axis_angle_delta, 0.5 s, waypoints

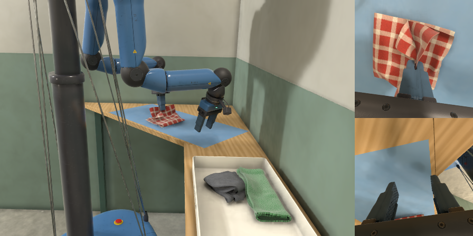R 377 -196 872, -11 33 -94, -95 -32 0, 57. L 335 167 867, 4 -16 -99, -25 95 -17, 2. Base. Camera -195 -1195 1241, 40 87 -28, 91 -41 2

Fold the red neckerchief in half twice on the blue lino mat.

right position: 0.0 0.0 0.0
left position: -0.4 1.6 -3.8; rotation: -0.95 -0.31 0.00 1.1; gripper: 0.5
base: 0.0 0.0 0.0
